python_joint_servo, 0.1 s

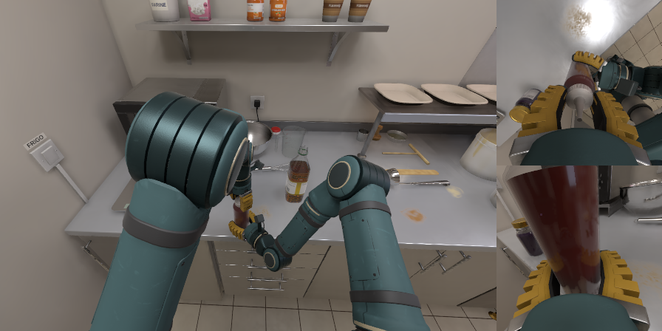R joints 0 67 5 123 -30 -74 154, 534 51 63, 75 64 -17, 65 -76 0, 51. L joints -51 47 -46 104 17 47 129, 526 48 189, 0 0 -100, -80 -60 0, 37. Torso joints 188. Camera 94 4 714, 76 3 -65, 4 -100 0
right.servo_j([0.003, 1.177, 0.088, 2.144, -0.526, -1.290, 2.680])
right.gripper.move(0.051)
left.servo_j([-0.896, 0.818, -0.806, 1.811, 0.297, 0.816, 2.253])
left.gripper.move(0.037)
torso.move(0.188)

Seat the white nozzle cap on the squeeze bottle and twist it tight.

right.servo_j([0.002, 1.178, 0.088, 2.144, -0.526, -1.291, 2.677])
right.gripper.move(0.041)
left.gripper.move(0.018)
